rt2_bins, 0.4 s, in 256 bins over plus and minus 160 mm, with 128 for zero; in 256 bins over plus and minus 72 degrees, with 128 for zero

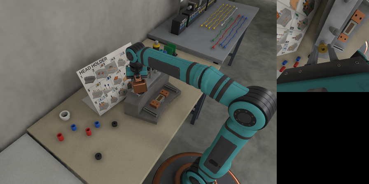R 537 218 181, 0 0 -100, -28 -96 0, 31. Base. Camera -211 488 949, 65 -24 -72, -35 -94 1

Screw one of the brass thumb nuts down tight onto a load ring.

0 128 128 118 128 128 128 205 128 128 128
